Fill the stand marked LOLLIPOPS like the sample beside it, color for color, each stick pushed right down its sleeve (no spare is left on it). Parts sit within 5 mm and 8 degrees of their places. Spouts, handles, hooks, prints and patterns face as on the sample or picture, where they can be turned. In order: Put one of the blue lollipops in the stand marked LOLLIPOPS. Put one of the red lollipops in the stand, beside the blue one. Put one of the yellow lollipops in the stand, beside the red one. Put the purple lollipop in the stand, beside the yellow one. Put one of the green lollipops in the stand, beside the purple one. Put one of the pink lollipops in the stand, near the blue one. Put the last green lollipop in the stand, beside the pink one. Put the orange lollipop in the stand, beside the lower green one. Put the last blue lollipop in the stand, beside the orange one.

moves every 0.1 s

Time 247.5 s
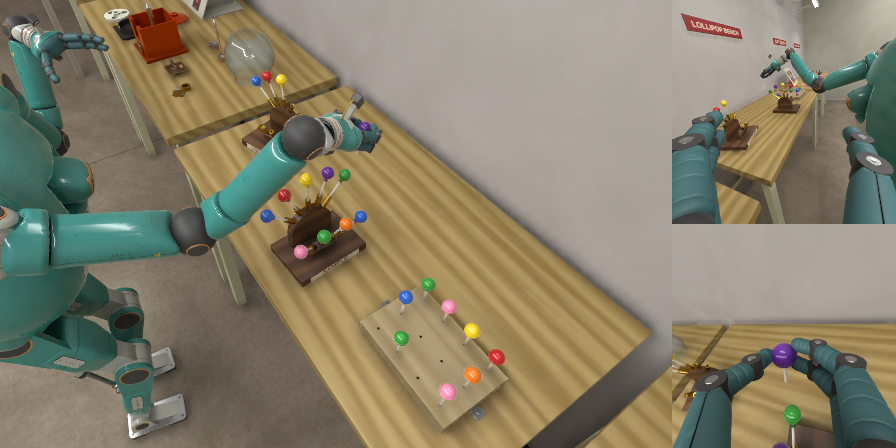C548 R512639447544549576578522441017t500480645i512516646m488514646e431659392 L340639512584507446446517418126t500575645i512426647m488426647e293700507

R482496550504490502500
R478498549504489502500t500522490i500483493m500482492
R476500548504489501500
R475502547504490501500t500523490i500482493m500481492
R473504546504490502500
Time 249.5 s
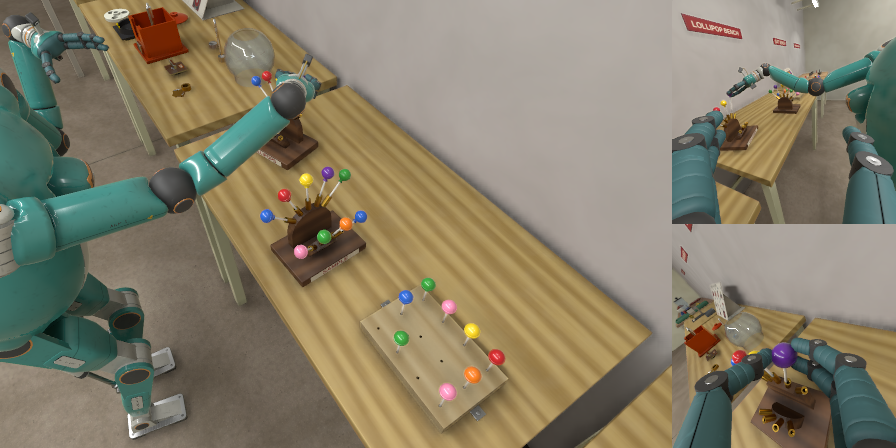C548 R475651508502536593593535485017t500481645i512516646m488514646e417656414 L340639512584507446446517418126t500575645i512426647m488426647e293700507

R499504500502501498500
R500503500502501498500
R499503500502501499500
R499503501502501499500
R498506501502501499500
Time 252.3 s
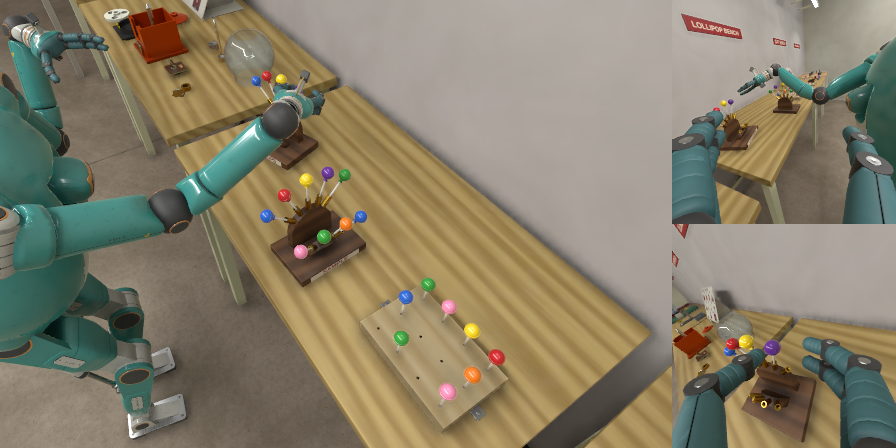C548 R478650492512535593592530477041t500470645i512528647m488528647e413668411 L340639512584507446446517418126t500575645i512426647m488426647e293700507

R522477455496508498500
R523478455496509498500
R523479454496509498500
R523481453496509499500
R522485452496508499500
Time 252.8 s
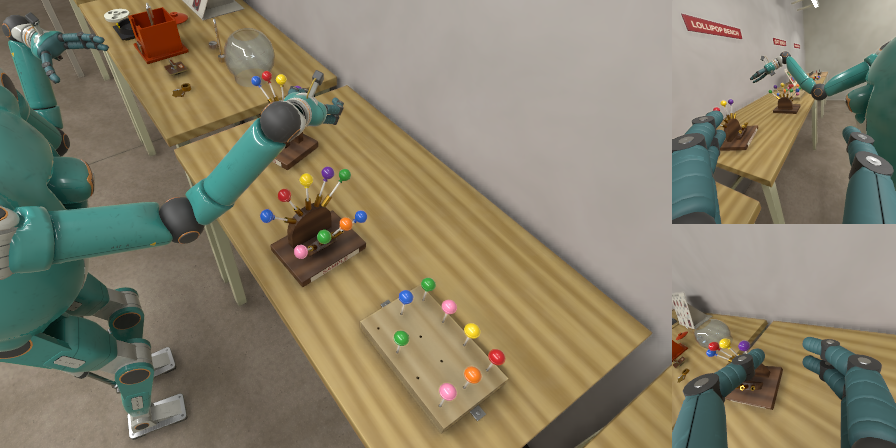C548 R491639467528541587588525460041t500470645i512528647m488528647e421666403 L340639512584507446446517418126t500575645i512426647m488426647e293700507

R521489451496508498500
R520495449496508498500
R518499448496508498500
R517503447496508498500e508505480
R515506448496508499500
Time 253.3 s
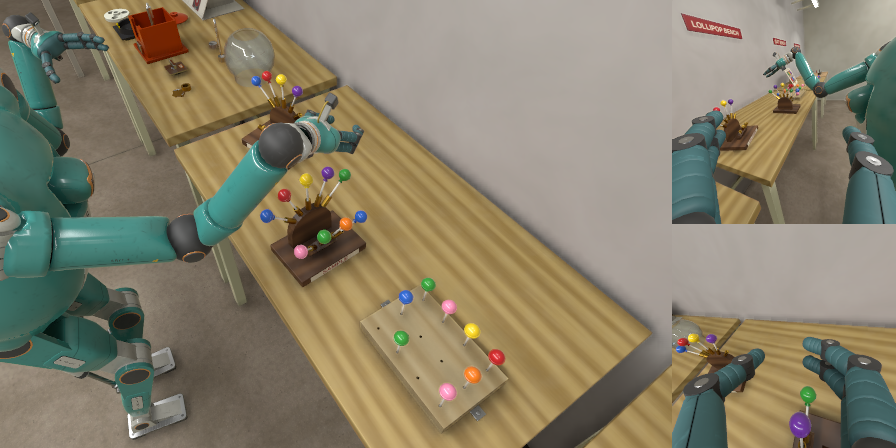C548 R502638440542545579582519446041t500470645i512528647m488528647e428666392 L340639512584507446446517418126t500575645i512426647m488426647e293700507

R514509448496508499500
R513511448497507499500
R512513448497506498500
R511515447497506498500
R510517449497507499500
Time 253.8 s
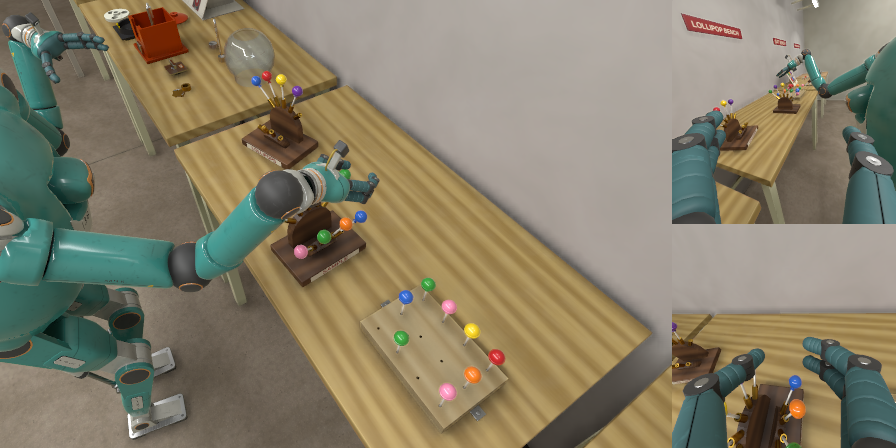C548 R509645411552548570575513435041t500470645i512528647m488529647e430671378 L340639512584507446446517418126t500575645i512426647m488426647e293700507

R510518449497506499500
R510519449497506499500
R509520449497506499500
R509521450497506499500
R509521450497506499500
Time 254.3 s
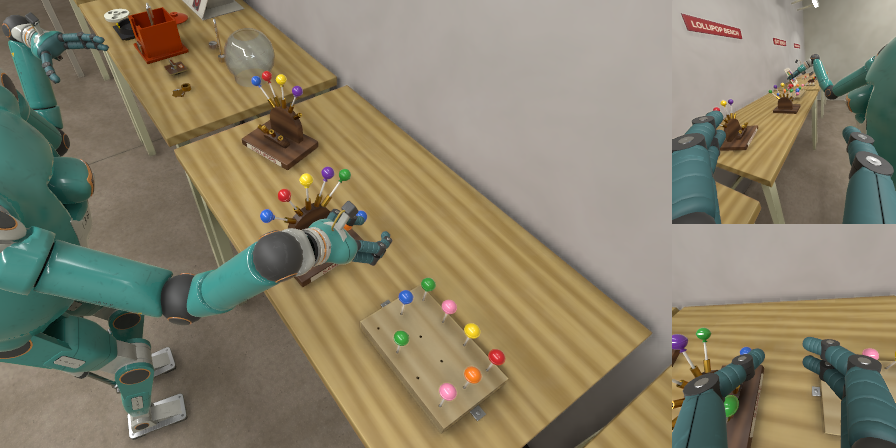C548 R515655384561551561567508427041t500470645i512528647m488529647e429677364 L340639512584507446446517418126t500575645i512426647m488426647e293700508

R510522450497506499500
R510523451497506499500
R510524452497506499500
R511526452497506498500
R512528455497506498500
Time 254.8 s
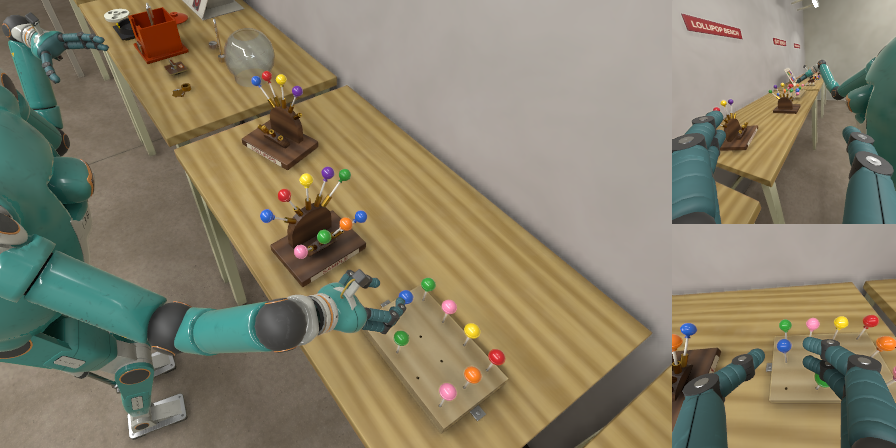C548 R521668358568552552559503420041t500470645i512528647m488529647e426681350 L340639512584507446446517418126t500575645i512426647m488426647e293700508

R512529460497505499500
R512529474498504500500e497503493
R511527488
R509523499
R507517502
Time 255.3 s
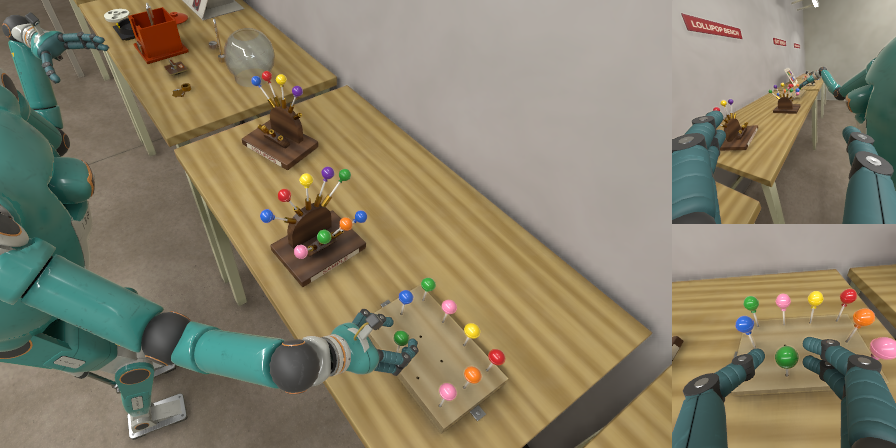C548 R527682348570553548556501417041t500470645i512528647m488529647e424683346 L340639512584507446446517418126t500575645i512426647m488426647e293700508

R505511503
R503506502
hold
hold
hold
R499502500t500504500i500495500m500495500
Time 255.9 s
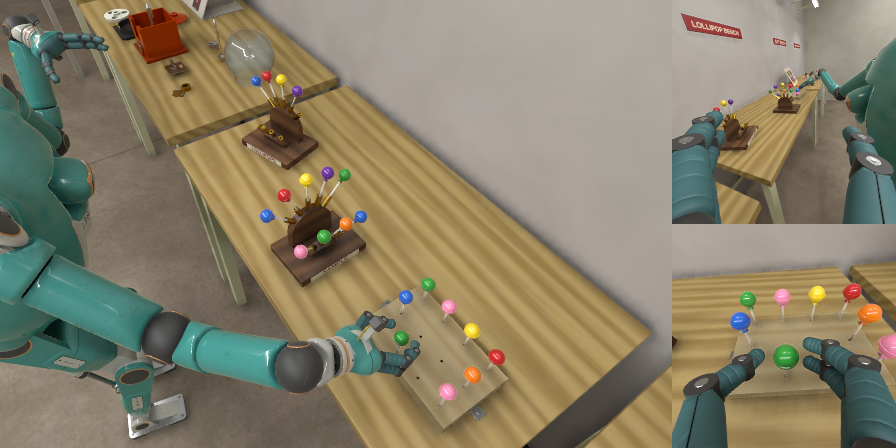C548 R528685349570553548556501417041t500470645i512528647m488528647e424683347 L340639512584507446446517418126t500575645i512426647m488426647e293700508

R499503500
Rt500504500i500495500m500495500
Rt500504500i500495500m500495500
Rt500504500i500495500m500495500
Rt500504500i500495500m500495500
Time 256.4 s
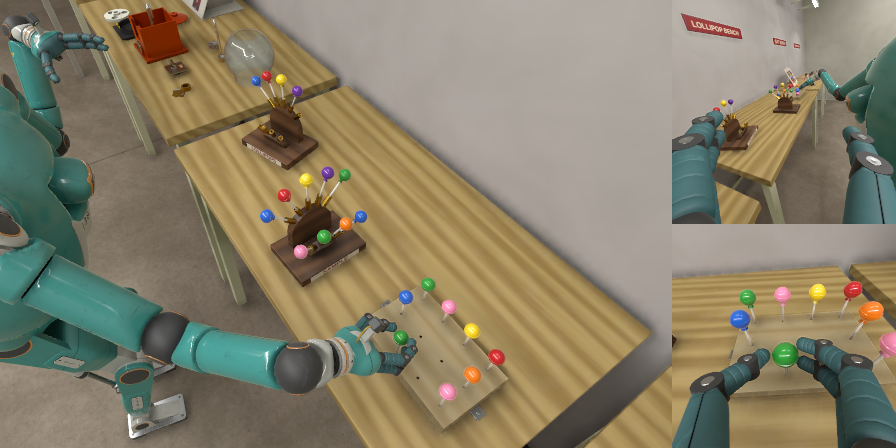C548 R528685349570553548556501417027t500477645i512521647m488521647e423683347 L340639512584507446446517418126t500575645i512426647m488426647e293700508

Rt500504500i500495500m500495500
R500498500t500504500i500495500m500495500
R500491500t500499500i500499500m500495500
R500481500m500495500
R499469502t500504499i500496499m500497499
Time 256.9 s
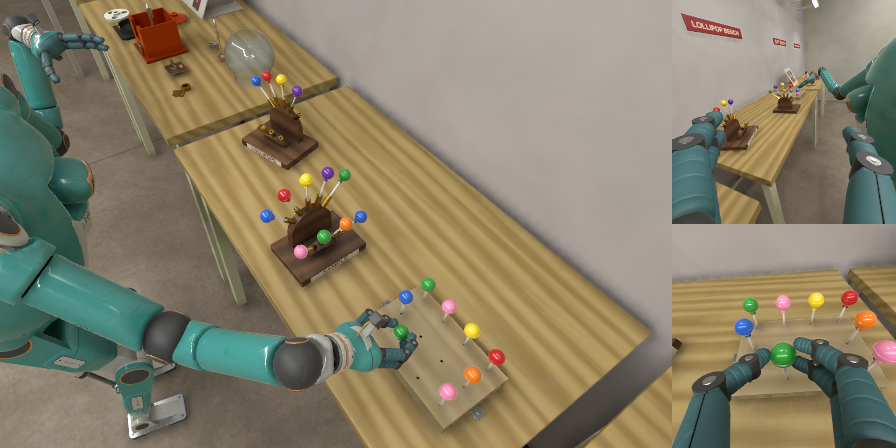C548 R528680349570553548556501417023t500477645i512518647m488515647e424682347 L340639512584507446446517418126t500575645i512426647m488426647e293700508

R498461506t500515495i500489496m500492497
R498456517501499501500t500517494i500488496m500492496
R497457528502498502500t500517493i500487495m500489495
R496461538503498503500t500517494i500485495m500488495
R496468544504498504500
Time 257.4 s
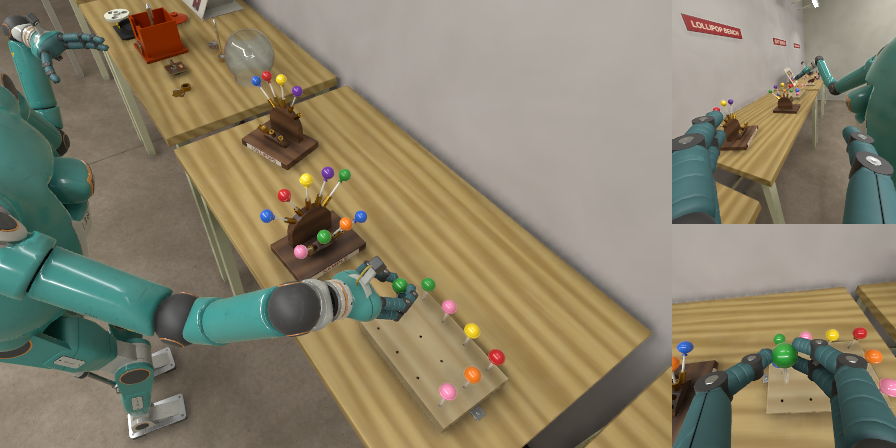C548 R526658363568554551557505418018t500481644i512517647m488515646e431674351 L340639512584507446446517418126t500575645i512426647m488426647e293700508

R496475549505498504500t500517494i500485494m500487495
R496479551504497503500t500517493i500484494
R495482553504497503500t500518493e505490531
R495484553505497504500m500486494
R496487554505497504500t500519492i500483493
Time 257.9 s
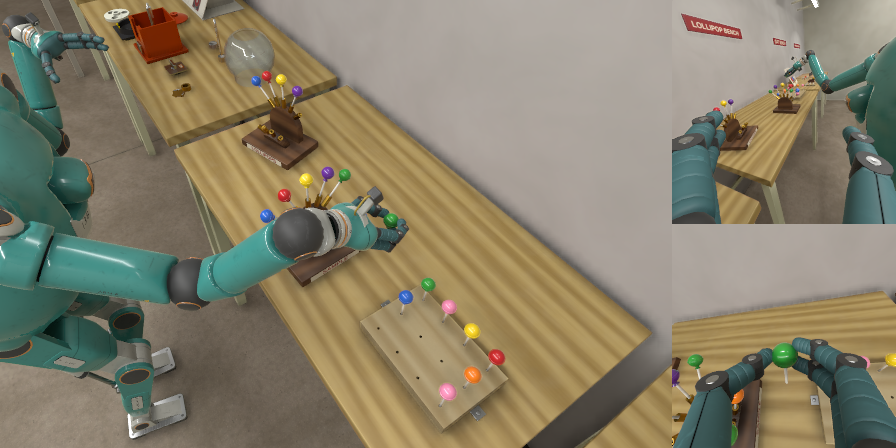C548 R523647391561554558560516422018t500481645i512517647m488515646e434668366 L340639512584507446446517418126t500575645i512426647m488426647e293700508

R496490555504497504500m500485494
R496490554504498504500i500482493
R495490555505498505500t500520492
R494491555505497505500t500520491
R494492555505496505500i500481492m500484493
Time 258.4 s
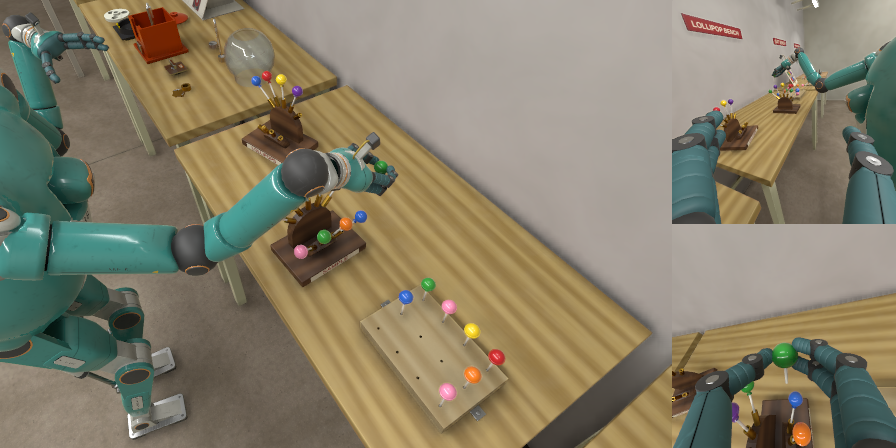C548 R520642420554554565562527426018t500481645i512517647m488515646e434662381 L340639512584507446446517418126t500575645i512426647m488426647e293700507

R494493554506497505500t500521490
R492493555507497505500m500483493
R491495555507496506500t500522490i500480492
R491496554507496506500i500480491
R489498553507496507500i500479491m500482492
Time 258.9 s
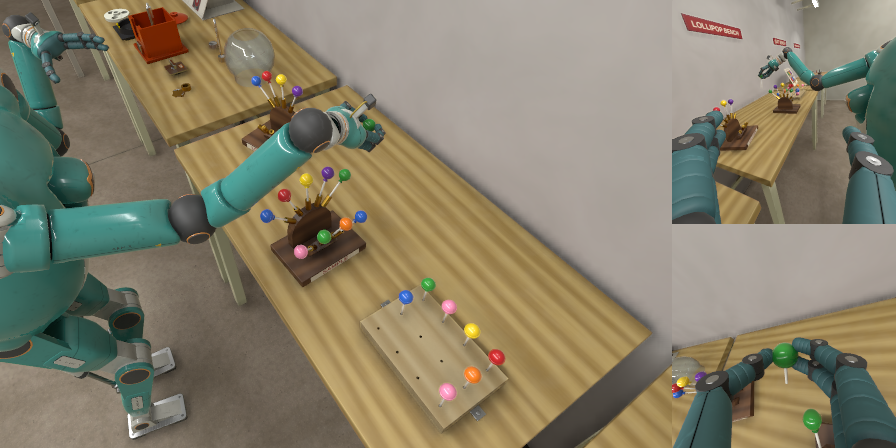C548 R514639450543551574563542435017t500481644i512517646m488515646e431656395 L340639512584507446446517418126t500575645i512426647m488426647e293700507

R487500554508495507500
R485503552510494508500
R482507552511494510500
R479512549511494510500
R477516547510495509500
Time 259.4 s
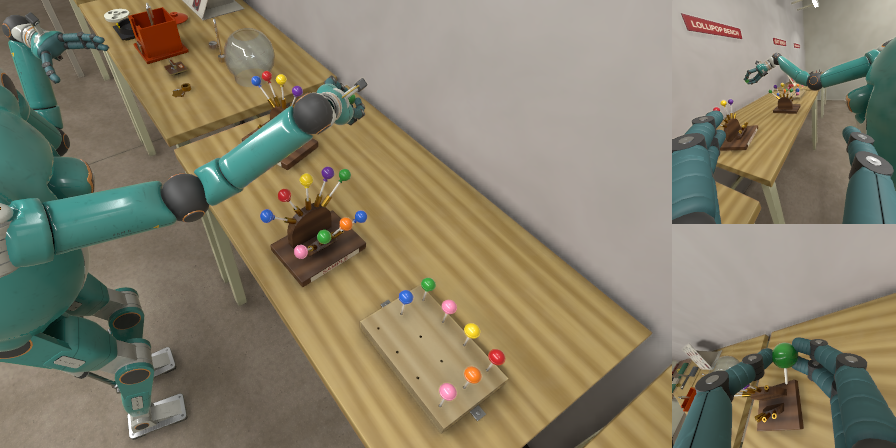C548 R504643477527542587560563451017t500481644i512517646m488515646e426652405 L340639512584507446446517418126t500575645i512426647m488426647e293700507

R475522544508495507500
R473525541506496506500
R473529536505498504500
R474530530503499502500
R480525520501499501500
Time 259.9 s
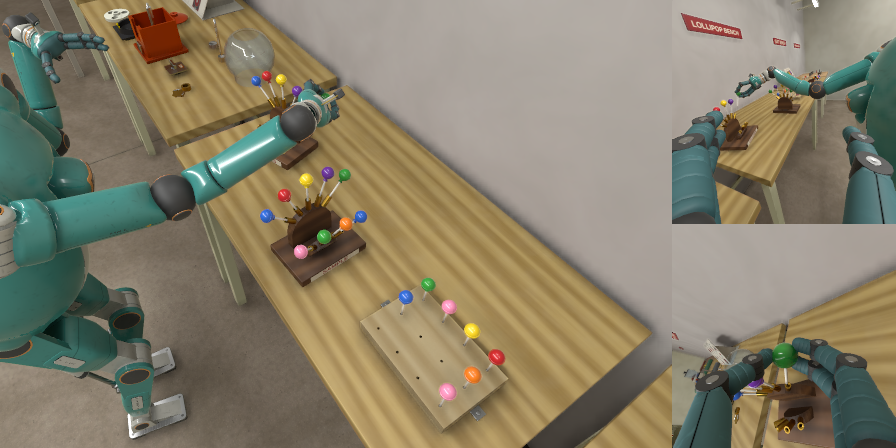C548 R489657497519536591556572460017t500481644i512517646m488515646e416660413 L340639512584507446446517418126t500575645i512426647m488426647e293700507

R487515511
R493509505
R496505503
hold
hold
hold
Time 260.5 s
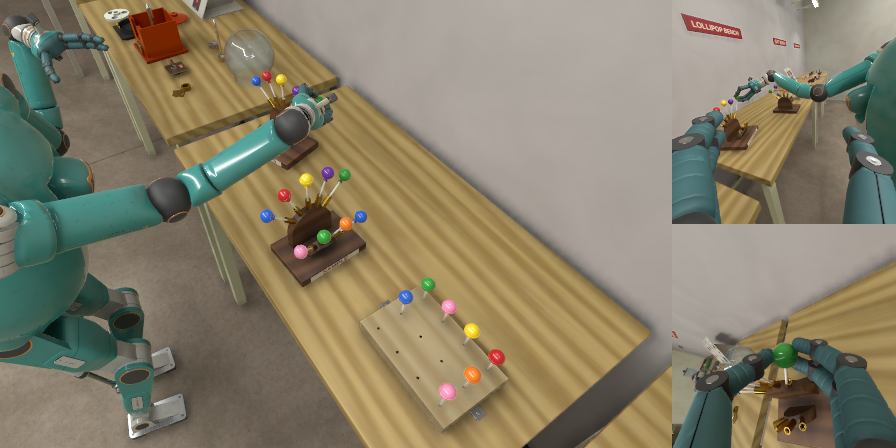C548 R486660499519536591556572460017t500481644i512517646m488515646e412663414 L340639512584507446446517418126t500575645i512426647m488426647e293700507

R500501500500501500500
R499502500501501499500
R499502501501501499500
R499502501501501499500
R499501501501502499500
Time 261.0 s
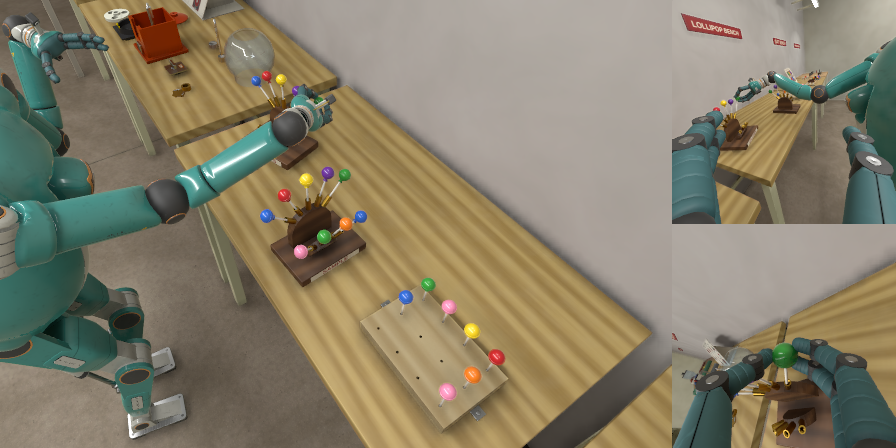C548 R486661499521535591557572460017t500481644i512517646m488515646e411664415 L340639512584507446446517418126t500575645i512426647m488426647e293700507

R499502501501502499500
R499502501501502498500
hold
R499502501501501499500
R498502501501502499500
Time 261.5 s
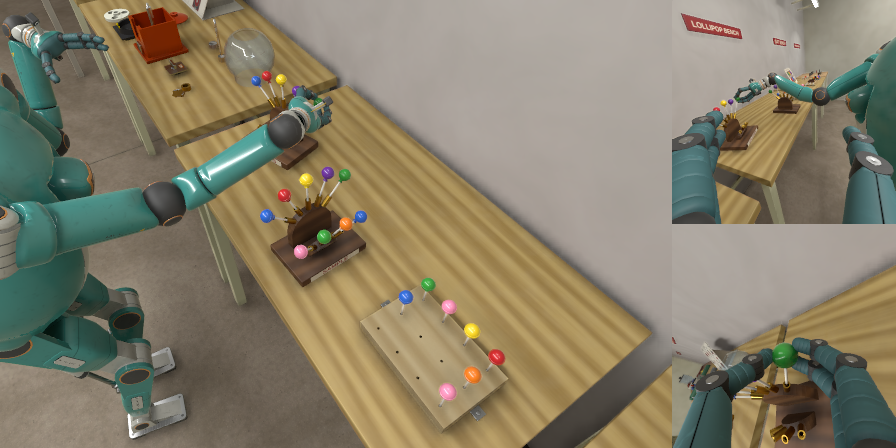C548 R486662500525532591557571459017t500481644i512517646m488515646e408667415 L340639512584507446446517418126t500575645i512426647m488426647e293700507

R497504502
R496506504500501499500
R494508505
R492509506
R492510506e495507499
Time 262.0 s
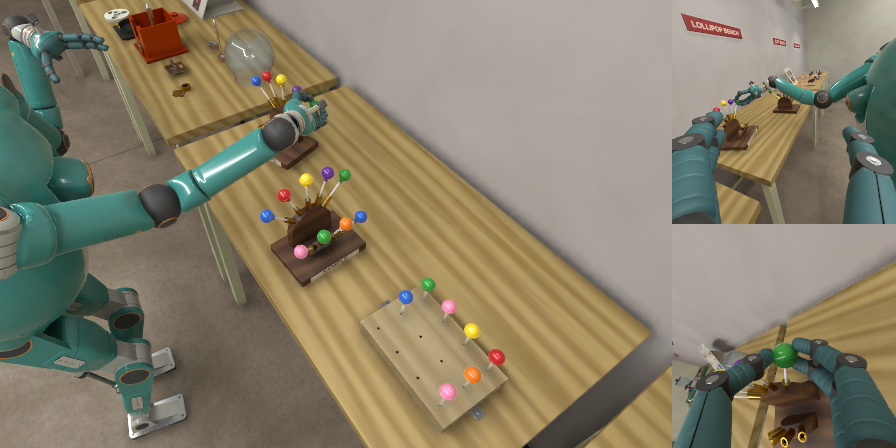C548 R483665502526532591557571459017t500481644i512517646m488515646e405669416 L340639512584507446446517418126t500575645i512426647m488426647e293700508

R492511506e497508497
R493511507e497508496
R494510506e498506497
R496507504
hold
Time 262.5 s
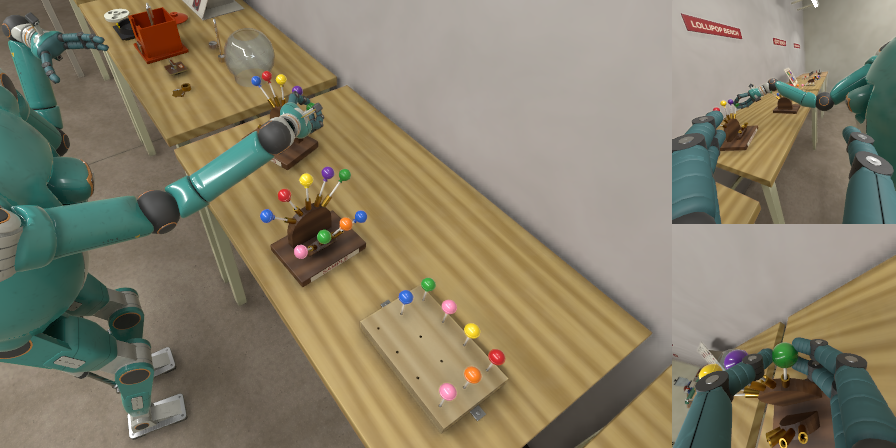C548 R481668504527531591557571459017t500481644i512517646m488515646e404672415 L340639511584507446446517418126t500575645i512426647m488426647e293700507

R497505503
hold
Rt500517493i500483493m500487495
R497504502t500506498i500494498m500495498
R498504502t500499500i500501500m500501500e503502496
R498503502t500498500i500502500m500502500e505503494
R499502502t500497500i500503500m500503500e505502495
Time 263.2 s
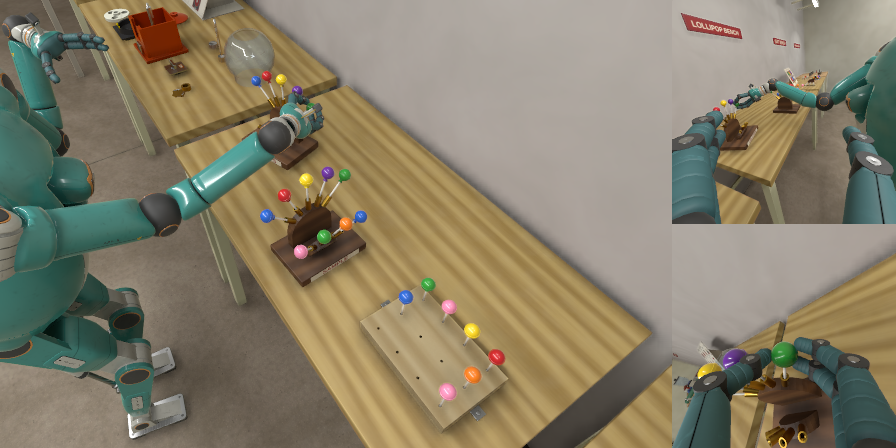C548 R480669504526532591557571459022t500479645i512520647m488516646e405673413 L340639512584507446446517418126t500575645i512426647m488426647e293700507

R500500501t500496500i500504500m500504500
R502497497t500491500i500510499m500511500
R501493490t500494501i500508500m500510501
R502490482m500508501
R506483471499501499500
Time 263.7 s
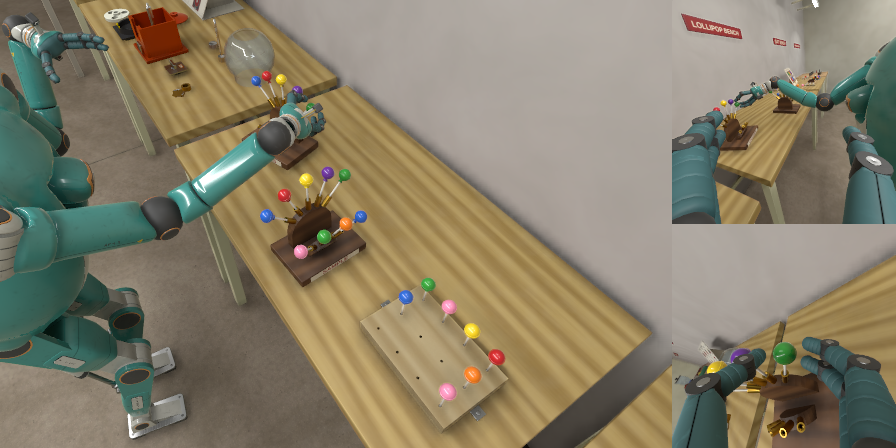C548 R481665499526532591557571459039t500471645i512528647m488527647e405674412 L340639512584507446446517418126t500575645i512426647m488426647e293700508

R510477461497503498500t500499500m500502500
R513475455495504498500
R515474453495504498500
R517473454495505497500
R518474454494505497500
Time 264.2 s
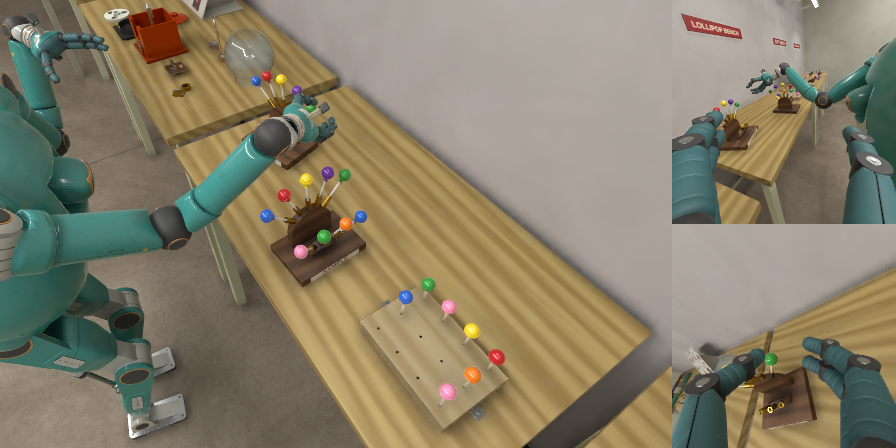C548 R489652475535538585557564448041t500470645i512528647m488528647e412675406 L340639512584507446446517418126t500575645i512426647m488426647e293700508

R519476453493505497500
R519478452493506497500
R518482451494506497500
R518486449494506497500
R518492448493506497500
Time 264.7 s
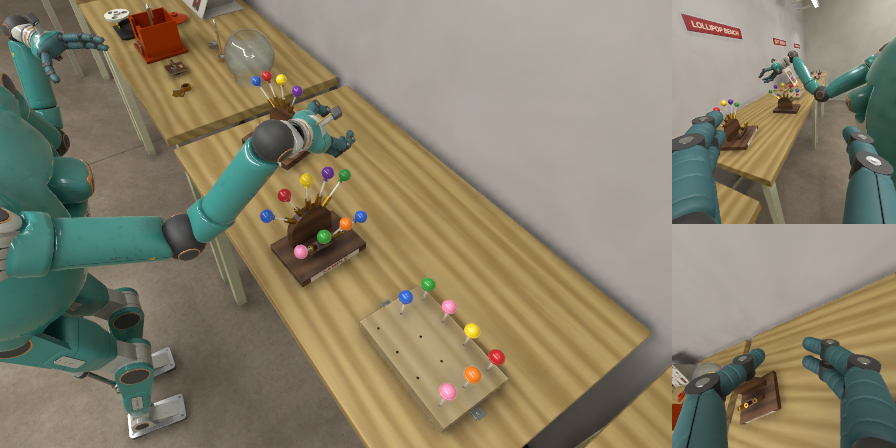C548 R500642448547545576554554435041t500470645i512528647m488528647e423671396 L340639512584507446446517418126t500575645i512426647m488426647e293700507

R518495447493506496500
R518499447494506497500
R517501447494505497500
R516504447493505497500
R516507447493506497500
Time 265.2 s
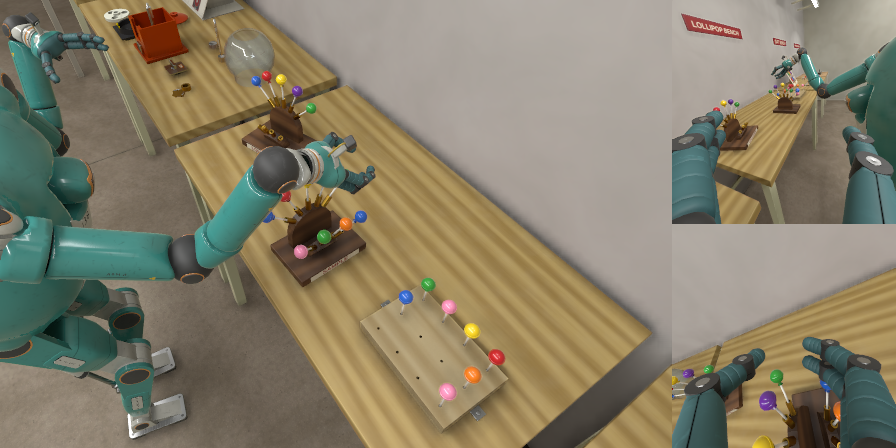C548 R510643419557551565550542424041t500470645i512528647m488528647e429670382 L340639512584507446446517418126t500575645i512426647m488426647e293700507

R516508447494506497500
R515510447494506497500
R515511448494506497500
R515512448494505497500
R515513448494505496500
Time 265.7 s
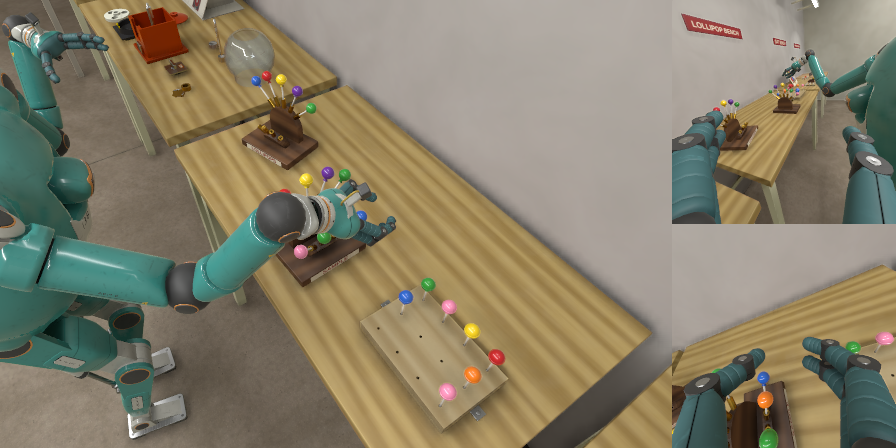C548 R519649391566554553544530415041t500470645i512528647m488528647e432673367 L340639512584507446446517418126t500575645i512426647m488426647e293700507

R515514448494506496500
R515516448494506497500
R515515449494506497500
R515516449494505497500
R514517449494505497500
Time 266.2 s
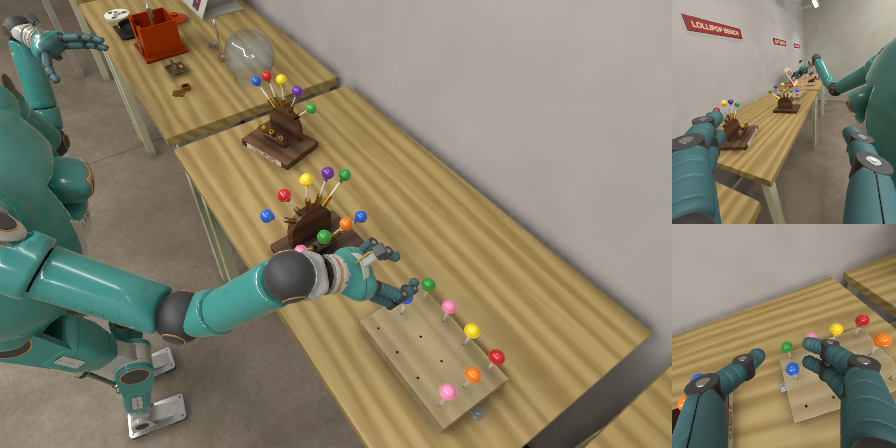C548 R528657363574554540537518409041t500470645i512528647m488528647e431674353 L340639512584507446446517418126t500575645i512426647m488426647e293700507

R515518449494506497500
R516518450494506497500
R516520450494506497500
R516521452494505497500
R517525454494505497500
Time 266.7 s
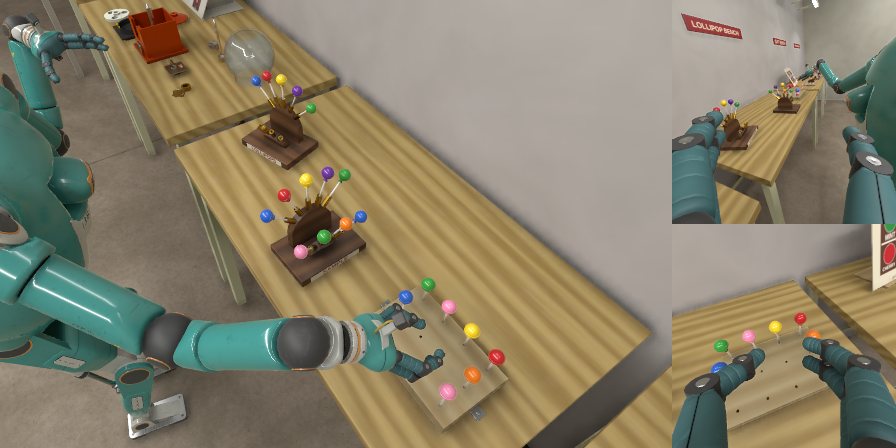C548 R537668336580554527528506404041t500470645i512528647m488528647e429674341 L340639512584507446446517418126t500575645i512426647m488426647e293700507

R518527458495505497500
R517529470496504498500
R514529483497503499500
R511525495
R508519500
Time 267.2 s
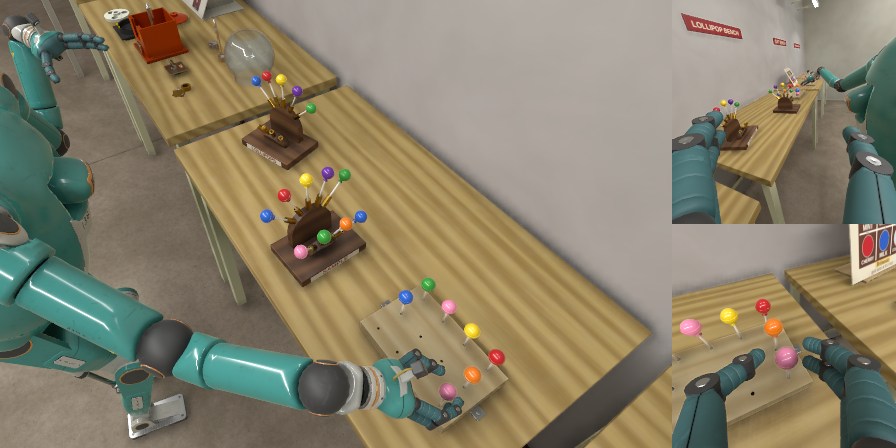C548 R545682325582553521524501403041t500470645i512528647m488528647e429672336 L340639512584507446446517418126t500575645i512426647m488426647e293700507

R505511501
R502506501
hold
hold
hold
R499501500t500505500i500495500m500495500
